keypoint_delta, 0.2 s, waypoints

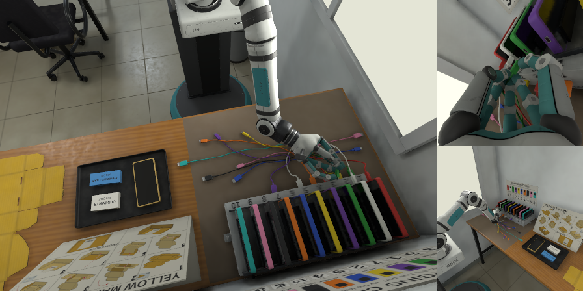R 359 681 211, 80 6 -59, 9 97 22, 0, tips 0 -11 146, 35 -12 146, 7 4 150, -3 4 150, -8 -5 151. Base. Camera 1599, -2 92 39, 100 2 0

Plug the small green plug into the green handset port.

R504502494499497498500505500t500507496i490504497m486487490r510487491l518509489 B499500500
